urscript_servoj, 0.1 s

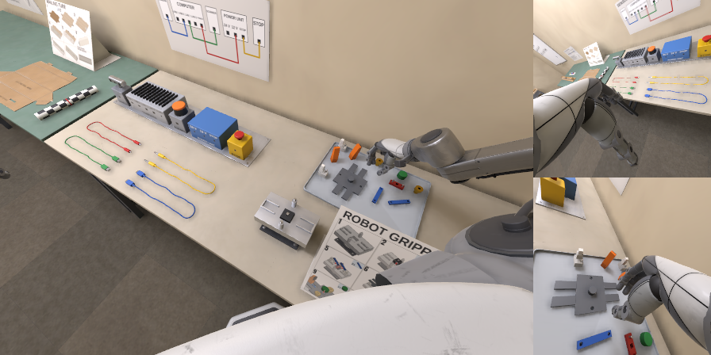R joints 36 96 -91 104 -18 -13 119, 479 -534 111, 0 2 -100, 100 -1 0, 30, tips 15 27 134, 26 74 135, 7 74 135, -11 44 71. L joints 4 77 8 144 62 -85 51, 473 398 373, 0 0 -100, -100 0 0, 104, tips 9 10 133, 25 -112 135, 6 -113 135, -11 -113 131. Torso joints 839. Base. Camera 123 -23 728, 56 -18 -81, -30 -95 0
servoj([0.6311, 1.6736, -1.5968, 1.8232, -0.3194, -0.2197, 2.0779]) # right
rq_move(180) # right
set_thumb([0.015, 0.027, 0.134]) # right
set_index([0.026, 0.074, 0.135]) # right
set_middle([0.007, 0.074, 0.135]) # right
set_ring([-0.011, 0.044, 0.071]) # right
servoj([0.0639, 1.3355, 0.1467, 2.5146, 1.0825, -1.4868, 0.8962]) # left
rq_move(0) # left
set_thumb([0.009, 0.010, 0.133]) # left
set_index([0.025, -0.112, 0.135]) # left
set_middle([0.006, -0.113, 0.135]) # left
set_ring([-0.011, -0.113, 0.131]) # left
set_torso([0.839])
set_base([0.000, 0.000, 0.0000])

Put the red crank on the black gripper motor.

servoj([0.6474, 1.6693, -1.6688, 1.8906, -0.0835, -0.5113, 2.1681]) # right
set_index([0.026, 0.073, 0.135]) # right
set_ring([-0.011, 0.044, 0.070]) # right
set_base([0.000, 0.000, -0.0001])
